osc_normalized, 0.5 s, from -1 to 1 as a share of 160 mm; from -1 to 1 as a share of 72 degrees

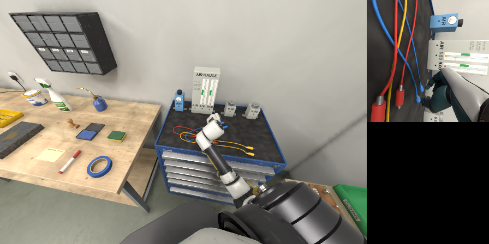R 436 -461 44, 0 -76 -65, 100 -4 5, 11, tips 15 28 124, 15 65 126, 6 43 74, -10 40 67, -21 39 60. Base. Camera 66 -40 574, 64 -32 -70, -44 -90 0

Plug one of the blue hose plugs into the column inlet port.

[-0.041, -0.212, -0.115, -0.007, 0.004, -0.011, 0.77, 0.000, 0.000, 0.000, 0.000, 0.000, 0.000, 0.000, 0.000, 0.000, 0.000, 0.000, 0.000, 0.000, 0.000, 0.000, 0.000, 0.000, 0.000]
